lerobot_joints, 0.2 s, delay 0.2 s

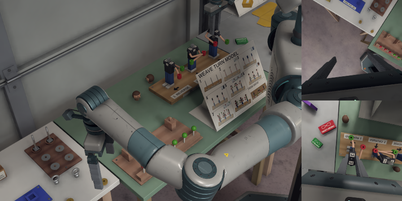R joints 86 102 -94 102 -92 81 -142, 353 -701 188, 1 -1 -100, 61 80 0, 26. L joints 101 56 -84 87 -85 105 -147, 628 426 381, 0 0 -100, 0 -100 0, 128. Torso joints 781. Base. Camera 304 1227 1357, 16 -74 -65, -98 -17 -5
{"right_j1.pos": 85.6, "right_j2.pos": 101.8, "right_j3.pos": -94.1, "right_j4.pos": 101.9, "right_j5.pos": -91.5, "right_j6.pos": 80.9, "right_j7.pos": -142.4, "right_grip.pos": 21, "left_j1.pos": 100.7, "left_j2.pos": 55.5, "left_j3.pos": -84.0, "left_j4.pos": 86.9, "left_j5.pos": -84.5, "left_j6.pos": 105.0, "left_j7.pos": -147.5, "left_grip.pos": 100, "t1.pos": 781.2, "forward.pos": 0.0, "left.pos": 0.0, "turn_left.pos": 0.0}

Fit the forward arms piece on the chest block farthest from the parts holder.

{"right_j1.pos": 83.7, "right_j2.pos": 101.2, "right_j3.pos": -96.7, "right_j4.pos": 101.0, "right_j5.pos": -91.4, "right_j6.pos": 76.3, "right_j7.pos": -142.8, "right_grip.pos": 13, "left_j1.pos": 100.7, "left_j2.pos": 55.6, "left_j3.pos": -84.0, "left_j4.pos": 87.0, "left_j5.pos": -84.5, "left_j6.pos": 105.0, "left_j7.pos": -147.5, "left_grip.pos": 100, "t1.pos": 781.2, "forward.pos": 0.0, "left.pos": 0.0, "turn_left.pos": 0.0}
